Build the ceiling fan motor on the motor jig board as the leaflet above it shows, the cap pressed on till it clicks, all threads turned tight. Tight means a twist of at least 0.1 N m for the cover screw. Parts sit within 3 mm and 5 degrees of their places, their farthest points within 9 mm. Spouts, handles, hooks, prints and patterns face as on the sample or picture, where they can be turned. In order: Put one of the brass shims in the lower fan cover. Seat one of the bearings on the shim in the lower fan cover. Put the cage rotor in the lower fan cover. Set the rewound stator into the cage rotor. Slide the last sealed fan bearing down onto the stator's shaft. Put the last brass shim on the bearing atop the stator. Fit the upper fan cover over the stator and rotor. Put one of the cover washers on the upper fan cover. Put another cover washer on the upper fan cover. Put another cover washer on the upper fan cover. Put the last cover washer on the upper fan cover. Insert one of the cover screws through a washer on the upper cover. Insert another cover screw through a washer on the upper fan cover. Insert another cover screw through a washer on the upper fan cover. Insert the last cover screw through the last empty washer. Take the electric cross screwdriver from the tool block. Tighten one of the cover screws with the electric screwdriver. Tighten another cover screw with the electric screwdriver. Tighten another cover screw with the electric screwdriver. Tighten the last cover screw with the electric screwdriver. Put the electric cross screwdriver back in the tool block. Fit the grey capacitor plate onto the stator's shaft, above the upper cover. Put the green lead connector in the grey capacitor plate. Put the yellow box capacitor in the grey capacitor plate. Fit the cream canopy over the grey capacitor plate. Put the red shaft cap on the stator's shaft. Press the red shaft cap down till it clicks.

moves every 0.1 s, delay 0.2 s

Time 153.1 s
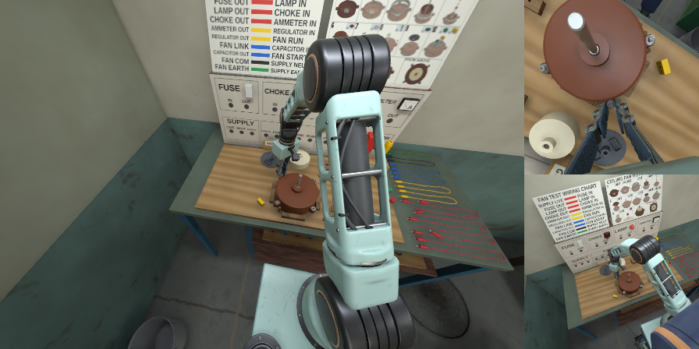C552 R523658379497600497417496444017e529528316

R502485500
R512481497
R526482495500500500506
R540487492
R549492488500500499500
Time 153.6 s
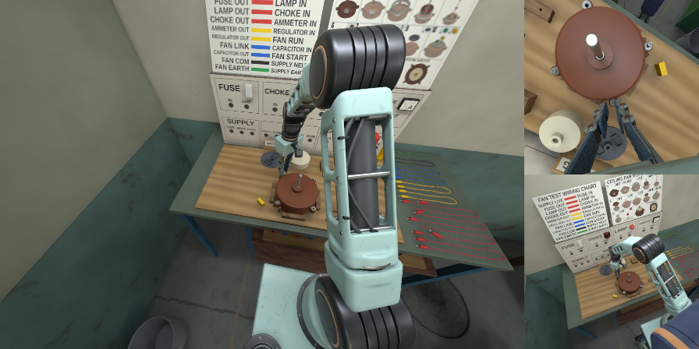C552 R529650378497600498418496444017e532524312

R553497486
R554498485
R554500484
R552501483
R552502481500500499500
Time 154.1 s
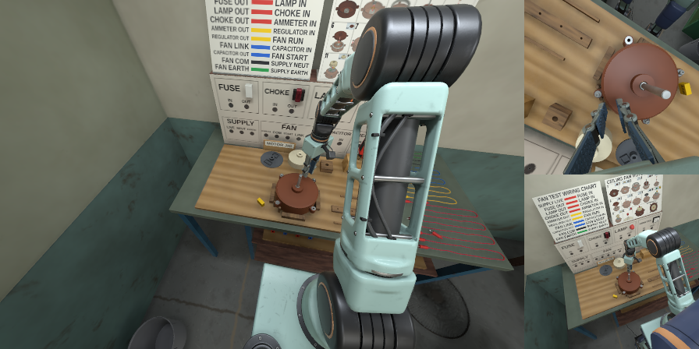C552 R554648372498600498418497444023e542520308

R552502479
R551503478
R550504477
R548505475500500499500
R548505474e519501493
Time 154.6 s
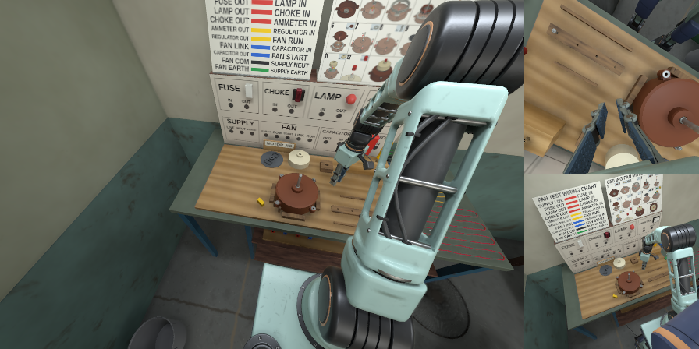C552 R585650359498600498418498443023e557519304

R547506474501500499500e519502494
R546507472
R546508470
R544509470
R542512471500500499500
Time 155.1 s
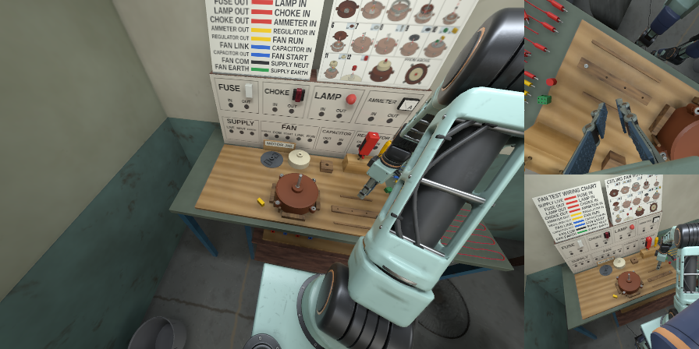C552 R608653346499600499417499444023e567520300

R537513473
R525512481
R514510490
R505507496
R502503498
